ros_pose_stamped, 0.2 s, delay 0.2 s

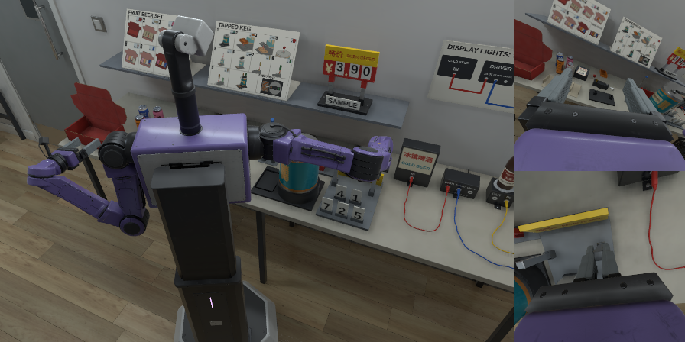R 269 -689 896, 31 -16 -94, -45 -89 0, 15. L 245 427 1156, 90 -43 -7, -40 -89 20, 94. Base. Camera -895 -188 1977, 75 0 -66, -4 -100 -4
right_pose: {position: {x: 0.2692, y: -0.6891, z: 0.8963}, orientation: {x: 0.957, y: -0.230, z: 0.173, w: 0.040}}
right_gripper: {position: 0.0150}
left_pose: {position: {x: 0.2450, y: 0.4269, z: 1.1556}, orientation: {x: 0.726, y: -0.086, z: 0.647, w: 0.217}}
left_gripper: {position: 0.0940}
base: {forward: 0.0000, left: 0.0000, turn_left: 0.000}

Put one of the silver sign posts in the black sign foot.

right_pose: {position: {x: 0.2910, y: -0.6615, z: 0.9539}, orientation: {x: 0.958, y: -0.229, z: 0.168, w: 0.042}}
right_gripper: {position: 0.0000}
left_pose: {position: {x: 0.2449, y: 0.4273, z: 1.1553}, orientation: {x: 0.726, y: -0.085, z: 0.647, w: 0.217}}
